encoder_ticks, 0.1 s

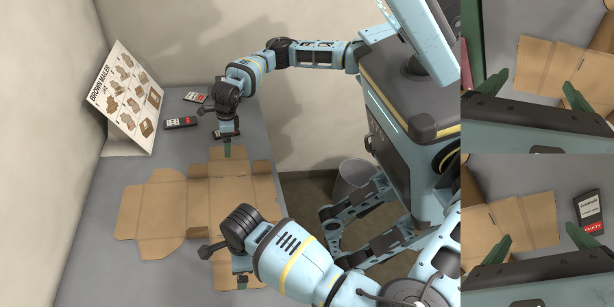R joints 101 40 -83 91 -99 85 51, 544 -209 60, 0 6 -100, 0 -100 -6, 110. L joints 110 44 -95 92 -92 77 49, 544 237 62, 0 -8 -100, 1 -100 8, 110. Torso joints 417. Base. Camera 591 559 801, -6 -69 -72, -100 8 0
3194,2499,1108,3084,919,3016,2625,110,3295,2544,965,3089,1005,2929,2600,110,417,0,0,2048

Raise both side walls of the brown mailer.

3155,2491,1092,3072,887,2975,2631,110,3255,2528,952,3064,976,2893,2591,110,417,0,0,2048
